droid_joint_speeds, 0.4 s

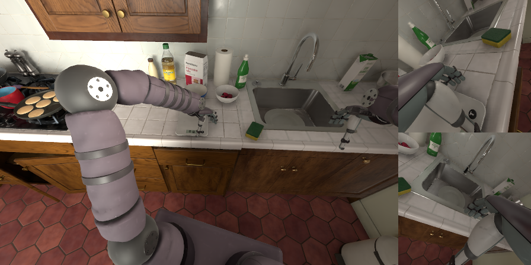R joints -26 5 -32 106 -19 32 1, 579 -364 188, 0 0 -100, 100 0 0, 114, tips 15 -24 137, 21 109 141, 4 109 141, -13 110 136, -28 111 118. L joints 3 23 11 113 -10 13 -17, 603 151 29, -2 -11 -99, -88 47 -3, 114, tips 15 24 137, 21 -109 141, 4 -109 140, -13 -110 136, -28 -111 118. Torso joints 511. Camera 47 22 643, 63 19 -75, 29 -96 0

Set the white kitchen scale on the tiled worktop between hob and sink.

[0.00, 0.00, 0.00, 0.00, 0.00, 0.00, 0.00, 0.00, 0.000, 0.000, 0.000, 0.000, 0.000, 0.000, 0.000, 0.000, 0.000, 0.000, 0.000, 0.000, 0.000, 0.000, 0.000, 0.17, 0.05, 0.10, -0.03, 0.01, -0.02, -0.13, 0.00, 0.000, 0.000, 0.000, 0.000, 0.000, 0.000, 0.000, 0.000, 0.000, 0.000, 0.000, 0.000, 0.000, 0.000, 0.000, 0.000]
